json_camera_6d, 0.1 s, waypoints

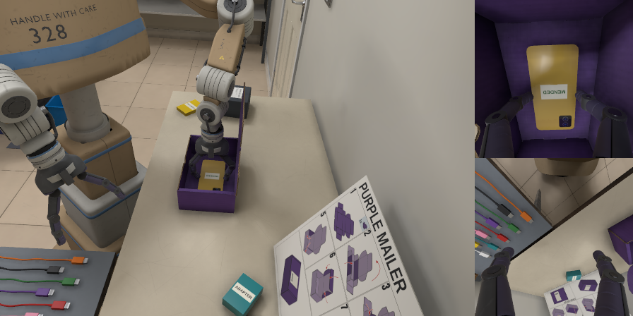R -313 123 700, 29 80 53, 66 -57 50, 126, tips 0 -74 146, 0 74 147. L -76 54 970, -6 76 65, 100 7 1, 67, tips 0 43 146, 0 -41 146. Base. Camera 702, 6 -75 -66
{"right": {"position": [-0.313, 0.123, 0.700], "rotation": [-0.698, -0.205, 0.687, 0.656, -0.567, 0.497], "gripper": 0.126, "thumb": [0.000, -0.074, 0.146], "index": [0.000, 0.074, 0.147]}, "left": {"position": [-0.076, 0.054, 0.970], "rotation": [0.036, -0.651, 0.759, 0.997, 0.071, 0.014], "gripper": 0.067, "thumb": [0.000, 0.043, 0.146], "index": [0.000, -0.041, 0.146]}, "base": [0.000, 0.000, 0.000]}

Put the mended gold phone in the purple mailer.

{"right": {"position": [-0.313, 0.123, 0.700], "rotation": [-0.692, -0.197, 0.694, 0.657, -0.570, 0.494], "gripper": 0.126, "thumb": [0.000, -0.074, 0.146], "index": [0.000, 0.074, 0.147]}, "left": {"position": [-0.077, 0.055, 0.970], "rotation": [0.032, -0.650, 0.759, 0.998, 0.061, 0.010], "gripper": 0.067, "thumb": [0.000, 0.044, 0.146], "index": [0.000, -0.042, 0.146]}, "base": [0.000, 0.000, -0.001]}
